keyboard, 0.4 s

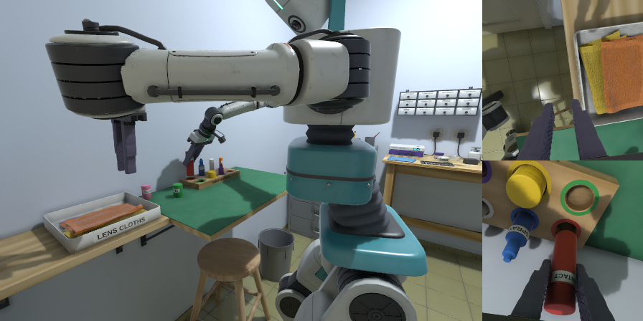R -246 230 1042, -51 82 26, -45 0 -89, 34. L -285 133 552, -6 100 4, -80 -7 60, 25. Base. Camera 336, 0 21 98, 100 1 0

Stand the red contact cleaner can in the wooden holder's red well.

R> f9 x4
